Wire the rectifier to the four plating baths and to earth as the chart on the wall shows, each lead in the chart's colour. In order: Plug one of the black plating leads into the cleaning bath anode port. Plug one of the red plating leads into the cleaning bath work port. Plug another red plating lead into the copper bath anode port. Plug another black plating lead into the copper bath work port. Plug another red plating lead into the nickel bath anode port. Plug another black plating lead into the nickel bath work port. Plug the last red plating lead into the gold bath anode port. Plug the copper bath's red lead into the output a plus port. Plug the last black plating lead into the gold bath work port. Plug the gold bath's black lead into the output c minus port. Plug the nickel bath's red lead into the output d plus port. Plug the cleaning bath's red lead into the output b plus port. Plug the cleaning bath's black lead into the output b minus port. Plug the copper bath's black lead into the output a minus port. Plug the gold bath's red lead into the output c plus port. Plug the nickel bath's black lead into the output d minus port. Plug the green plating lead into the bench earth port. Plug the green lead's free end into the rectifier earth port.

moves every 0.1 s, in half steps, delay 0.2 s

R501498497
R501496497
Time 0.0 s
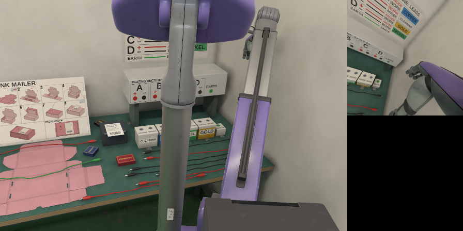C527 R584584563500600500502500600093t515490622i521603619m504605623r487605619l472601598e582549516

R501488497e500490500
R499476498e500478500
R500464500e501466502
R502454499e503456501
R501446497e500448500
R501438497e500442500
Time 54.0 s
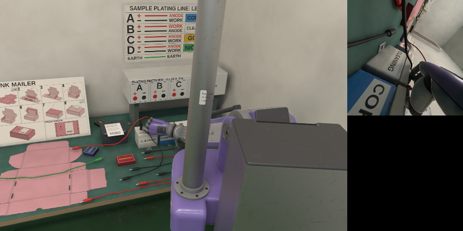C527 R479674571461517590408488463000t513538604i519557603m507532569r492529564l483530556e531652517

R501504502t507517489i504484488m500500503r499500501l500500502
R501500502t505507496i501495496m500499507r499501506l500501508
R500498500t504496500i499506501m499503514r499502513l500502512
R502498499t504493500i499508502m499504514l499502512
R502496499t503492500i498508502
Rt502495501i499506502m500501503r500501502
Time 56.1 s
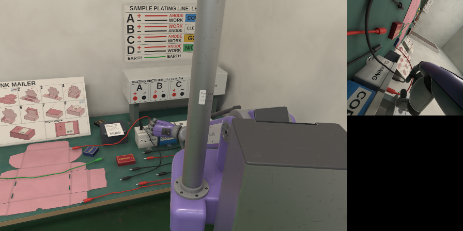C527 R485668558461517591408488463006t518530604i518566606m506536587r491532578l482532570e536645504

hold
B494494500
B486486500
R505494496 B482482500
B487487500
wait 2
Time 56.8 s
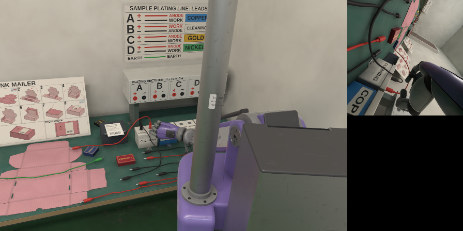C527 R491667551461517591408488463006t518530604i518566606m506536587r491532578l482532570e542645498

hold
hold
hold
R500500496504496494500
R497500493510494487500
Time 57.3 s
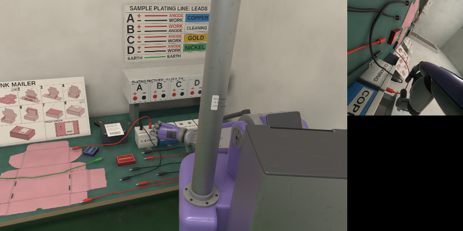C527 R490668552461517591408488463006t518530604i518566606m506536587r491532578l482532570e542645498

R492502486519488478500
R490502480526482468500
R485504474533474459500
R483506472538470455500
R480508471543466451500
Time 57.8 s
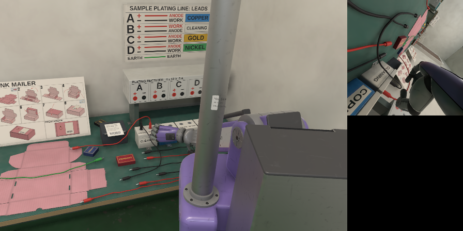C527 R488669548453510588413514452006t518530604i518566606m506536587r491532578l482532570e541642497

R481508473544464453500
R481508478544464453500
R479510478543464455500
R478510476545462455500
R478508476543460457500
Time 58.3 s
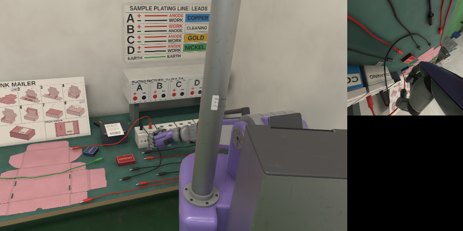C527 R481671541431503573445564446006t518530604i518566606m506536587r491532578l482532570e537637498

R476508477543458457500
R474506478544456459500
R473506476545456461500
R475506473545454461500
R472504472544454464500
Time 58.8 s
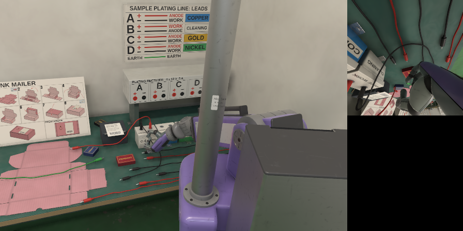C527 R474674535411507546490593465006t518530604i518566606m506536587r491532578l482532570e529631498

R471502470542454464500
R469502471542452464500
R469502469543450466500
R466502468543450466500
R465502464542450469500
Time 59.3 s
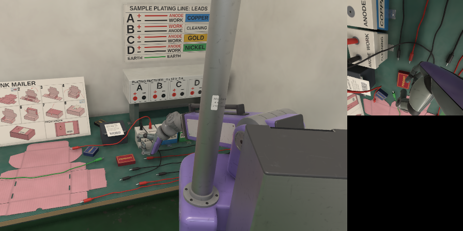C527 R467675526404525513526596505006t518530604i518566606m506536587r491532578l482532570e519626495

R463500461542448469500
R464502458540448470500
R462502457542446469500
R460502453542446469500
R459500449540446471500
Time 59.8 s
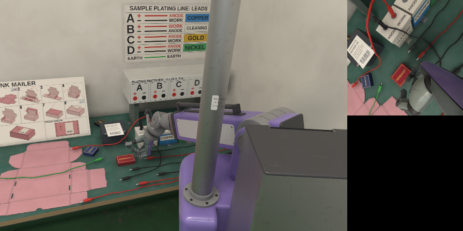C527 R458677516415550486537577552006t518530604i518566606m506536587r491532578l482532570e507623488

R460500447539446472500
R458502441539444472500
R456502438539442472500
R454502432539442472500
R455502429537442475500
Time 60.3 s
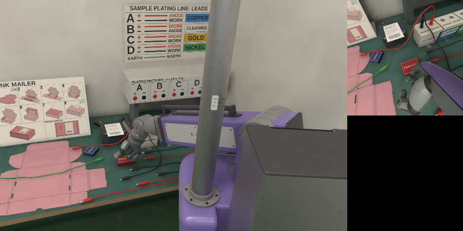C527 R448679502441576473519545587006t518530604i518566606m506536587r491532578l482532570e494621475

R454504421536442477500
R456504414534442478500
R454506404534442478500
R457508401533444481500
R468516407526452485500
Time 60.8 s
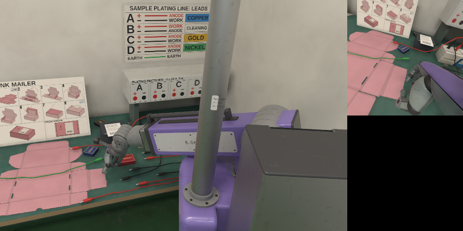C527 R438681482473594479478516596006t518530604i518566606m506536587r491532578l482532570e483622457

R482524421520460490500
R495534444512474493500
R505536464507484495500
R510530481
R512522491
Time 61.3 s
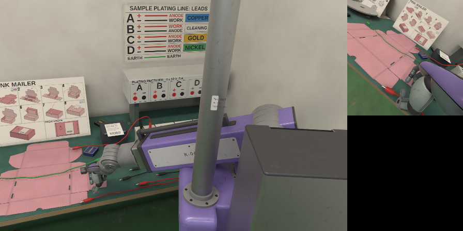C527 R434687466487598489452503588006t518530604i518566606m506536587r491532578l482532570e480628442

R508512499
hold
hold
hold
hold
hold
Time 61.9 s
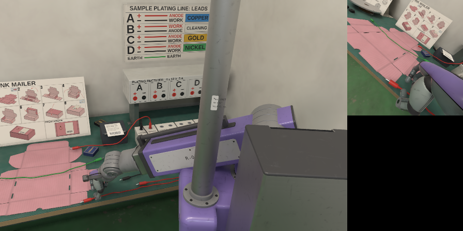C527 R436691465487598489451503587006t518530604i518566606m506536587r491532578l482532570e481630442

hold
R501498502
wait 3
R497504499501502502500
R493510498501504502500
R485518495500508500500
R481522495500510500500
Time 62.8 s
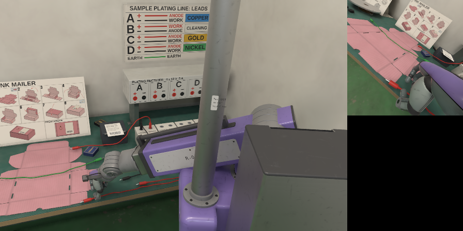C527 R435692465486598489452503588006t518530604i518566606m506536587r491532578l482532570e480631441

R483524494500510500500
R489522498
R496518500
R500516500
R502512499
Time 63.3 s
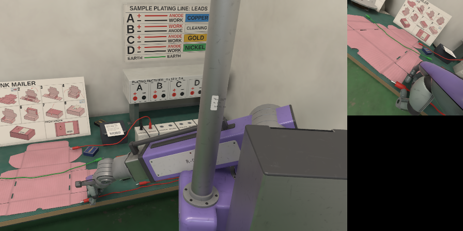C527 R431697464486598490457503590006t518530604i518566606m506536587r491532578l482532570e475636440

R502508499
Ri500499500
hold
Ri500499500
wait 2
Rt499503500i500497500
Rt500505500i501496500
R500500500i501496500
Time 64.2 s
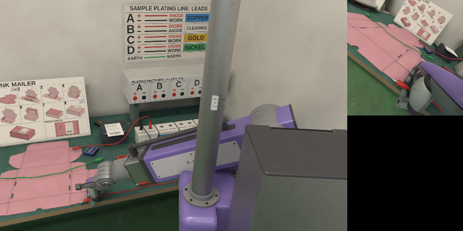C527 R431699464486598490457503590005t518531604i518565604m506536587r491532578l482532570e475638440

Rt500503500i500496500
R501498502i500496500
R503498501t500497500i500498500
Rt500505496i501494496m500499498r500499498l500500499
Rt502513492i503488492m500498496r500499496l501499497
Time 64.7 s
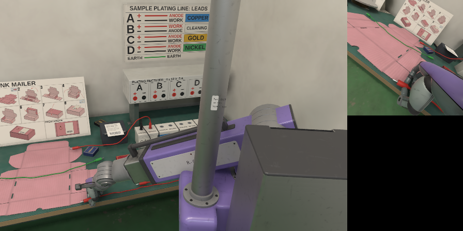C527 R431699464486598490457503590000t517534605i519559605m506536587r491532578l482532570e475638440

Rt503519488i504484488m500498496l502499496
Rt502517490m500498496r500499496l502499496
Rt502519489i504484489m500498496r500499496l502500496
Rm500499496r500499496l501499496
R500496500t502519488m501499496r500499496l501499496
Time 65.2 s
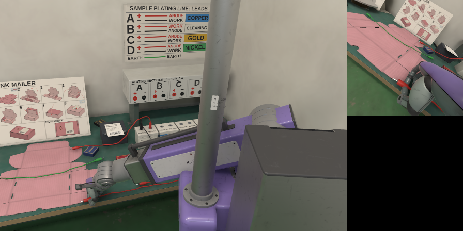C527 R431699464486598490457503590000t518536604i519557602m506534581r492530574l483531565e475638440

R500492500t502519487m501499496r500499496l500499496
R501476502498502501500m500499496r500499496
R503456503i504484489m500499496r500499496l500500498
R502436512495508504500m500499496r500499496l500501498
R501426525488518509500
